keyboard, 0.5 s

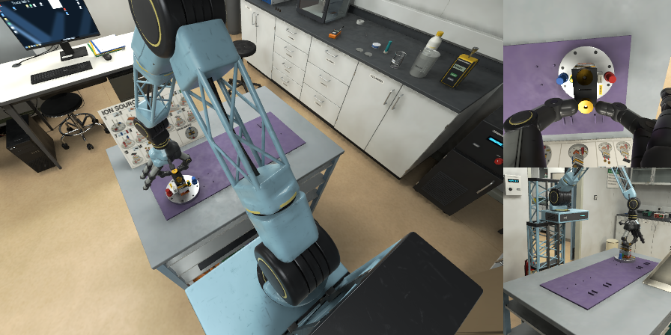R -330 788 575, 1 100 0, -89 1 -46, 26, tips 0 -26 157, 30 123 158, 0 23 160, -30 123 159. Base. Camera 913, 0 80 61, 100 0 0

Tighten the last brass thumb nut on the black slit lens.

> d1 s1 q56 x3 thumb 0 2 0 middle 0 -2 1 ring 0 1 -1
